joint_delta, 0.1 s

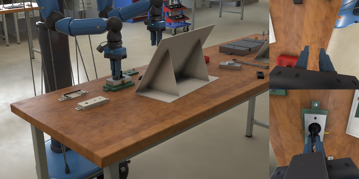R joints -21 14 82 0 -96 -82, 496 -57 72, 0 0 -100, 97 23 0, 11. L joints 18 -2 113 0 -111 71, 399 318 132, 0 0 -100, -100 2 0, 30. Torso joints 816. Base. Camera 1734 -1095 571, -69 64 -34, 69 73 -3

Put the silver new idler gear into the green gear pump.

R500499495500507500489 B500500500
